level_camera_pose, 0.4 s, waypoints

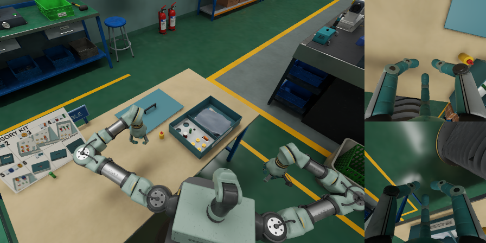R 501 913 408, 0 100 0, -97 0 24, 27, tips 0 -21 146, 19 11 147, -19 11 147. L -196 923 616, -1 100 3, 4 -2 100, 32, tips 0 24 147, 21 -12 147, -21 -12 147. Base. Camera 1062, 4 77 64, 100 -5 0
R625728352500600500403500524027t500500500i500500500m500500500 L451731404499600503504498600032t500500500i500500500m500500500 B500500500

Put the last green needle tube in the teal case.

L414732388496600503471496596032
